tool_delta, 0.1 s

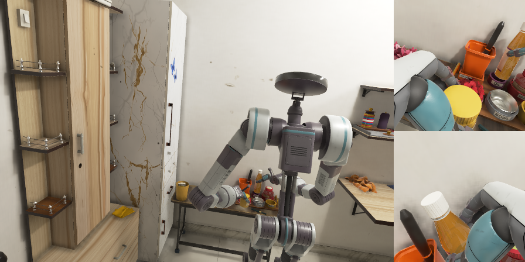R 635 946 2044, -67 60 44, 56 3 83, 48, tips 21 22 153, 29 90 154, 5 91 154. L 462 988 1785, 64 71 30, 38 5 -92, 60, tips 22 -15 153, 30 -93 155, 6 -98 155. Base. Camera 1629, 2 26 97, 100 -8 0

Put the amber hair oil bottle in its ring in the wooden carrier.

R495501500499508498485t501519497i501488498m500494499 L500500499500500500485t501479498i500510498m500509499 B500500500
